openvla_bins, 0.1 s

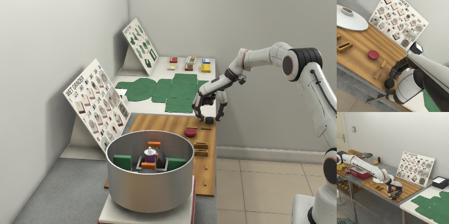R 181 21 1714, -1 91 40, -99 -6 10, 48, tips 21 32 176, 34 101 178, 9 101 178, -14 57 94, -31 56 85. Base. Camera 1541, 1 -91 -41

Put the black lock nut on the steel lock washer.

128 130 129 128 128 128 90 128 128 128 128 128 128 128 128 128 128 128 128 128 128 128 128 128 128
